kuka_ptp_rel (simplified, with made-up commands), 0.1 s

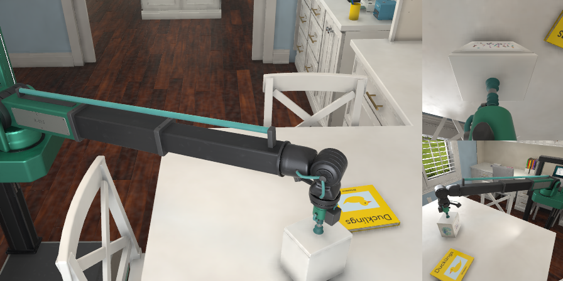R joints 29 96 276 298 0 -96 19, 970 -500 137, 0 0 -100, 74 67 0, 0. Torso joints 602. Camera 729 -1252 911, -1 83 -56, 100 0 -2

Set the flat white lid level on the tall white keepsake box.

PTP_REL {A1 0.00, A2 0.53, A3 0.8, A4 0.7, A5 0.00, A6 -0.54, A7 0.00}
GRIP(40.0)
